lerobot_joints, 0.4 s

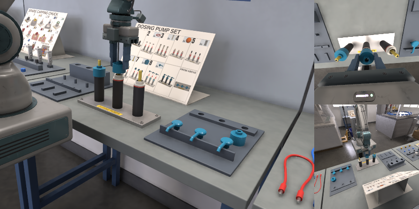R joints 14 10 6 130 -1 40 -6, 416 -54 154, 0 0 -100, -2 -100 0, 42. Torso joints 562. Base. Camera -199 -610 339, 78 51 -36, 57 -82 8
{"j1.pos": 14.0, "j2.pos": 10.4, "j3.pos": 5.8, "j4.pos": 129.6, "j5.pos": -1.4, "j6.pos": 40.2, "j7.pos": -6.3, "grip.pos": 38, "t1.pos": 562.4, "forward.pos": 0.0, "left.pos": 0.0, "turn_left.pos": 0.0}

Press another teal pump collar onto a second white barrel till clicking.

{"j1.pos": 13.6, "j2.pos": 14.1, "j3.pos": 5.5, "j4.pos": 131.3, "j5.pos": -2.1, "j6.pos": 34.7, "j7.pos": -5.6, "grip.pos": 27, "t1.pos": 562.4, "forward.pos": 0.0, "left.pos": 0.0, "turn_left.pos": 0.0}
